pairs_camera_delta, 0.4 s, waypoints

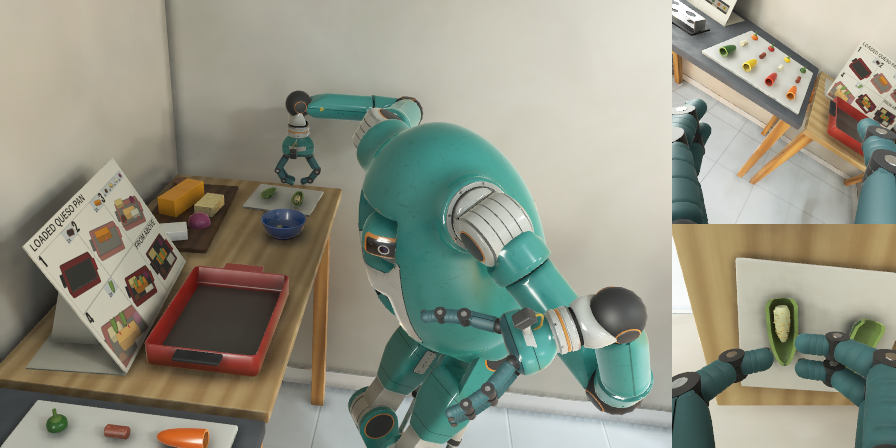R -110 -116 1908, -4 89 44, -100 -7 6, 16, tips 0 -17 130, 12 16 131, -12 16 131. L 147 189 905, -94 30 15, -15 -78 61, 126, tips 0 75 145, 12 -74 147, -12 -74 147. Base. Camera 824, 3 -89 -45

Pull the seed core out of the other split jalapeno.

R: position x=-2 y=+30 z=-2 grip=-2 thumb thumb_x=+0 thumb_y=+0 thumb_z=+0 index index_x=+0 index_y=-1 index_z=+0 middle middle_x=+0 middle_y=-1 middle_z=+0 | L: thumb thumb_x=+0 thumb_y=+0 thumb_z=+0 | base forward=+0 left=+0 turn_left=+0.0
